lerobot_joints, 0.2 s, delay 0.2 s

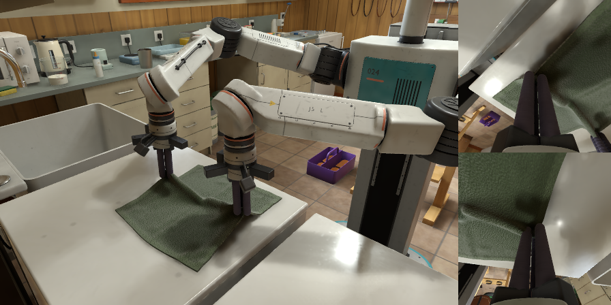R joints 116 45 55 79 -43 -96 -11, 698 -360 46, 1 -5 -100, 91 -41 2, 9. L joints 90 -1 97 58 -54 -122 -15, 676 -101 46, 0 5 -100, 90 -44 -2, 9. Torso joints 643. Camera 1100 282 488, -63 -63 -46, -70 72 -2
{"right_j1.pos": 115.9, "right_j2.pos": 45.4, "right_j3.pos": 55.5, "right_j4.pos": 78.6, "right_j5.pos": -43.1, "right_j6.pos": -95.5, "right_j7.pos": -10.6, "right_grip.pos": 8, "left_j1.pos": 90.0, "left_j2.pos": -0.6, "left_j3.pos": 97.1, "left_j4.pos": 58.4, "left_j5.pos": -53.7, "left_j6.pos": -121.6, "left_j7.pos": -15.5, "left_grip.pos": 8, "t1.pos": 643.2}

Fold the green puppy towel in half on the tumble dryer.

{"right_j1.pos": 127.1, "right_j2.pos": 49.8, "right_j3.pos": 54.2, "right_j4.pos": 87.1, "right_j5.pos": -36.3, "right_j6.pos": -104.8, "right_j7.pos": -1.0, "right_grip.pos": 4, "left_j1.pos": 97.7, "left_j2.pos": 2.7, "left_j3.pos": 97.4, "left_j4.pos": 66.6, "left_j5.pos": -40.8, "left_j6.pos": -129.1, "left_j7.pos": -5.5, "left_grip.pos": 4, "t1.pos": 644.3}
